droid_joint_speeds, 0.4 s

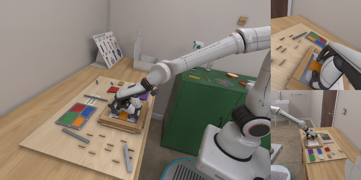R joints -22 5 120 12 21 -15, 564 266 27, -4 14 -99, 94 35 1, 24, tips 22 36 154, 24 98 156, 9 64 89, -14 60 80, -32 60 72. Torso joints 401. Base. Camera 286 674 484, 43 -75 -51, -83 -55 12

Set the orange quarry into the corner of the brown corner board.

[0.00, 0.00, 0.00, -0.01, 0.01, 0.01, 0.77, 0.000, -0.007, 0.002, 0.002, 0.006, 0.000, 0.000, 0.000, 0.000, 0.000, 0.000, 0.000, 0.000, 0.000, 0.000, 0.000, 0.000, 0.000, 0.000]
